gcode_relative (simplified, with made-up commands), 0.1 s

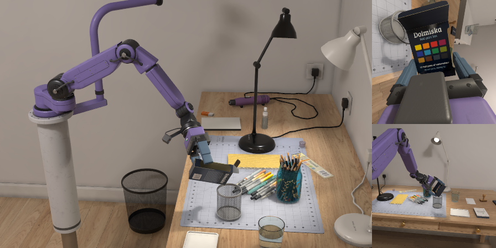R 647 217 936, 77 -26 -58, 55 -20 81, 92. Camera 1692 -671 1718, -72 56 -42, 62 78 -2

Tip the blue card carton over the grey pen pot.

G91 G1 X3.7 Y4.0 Z1.6 A-3.2 B2.2 C0.0 S90.0
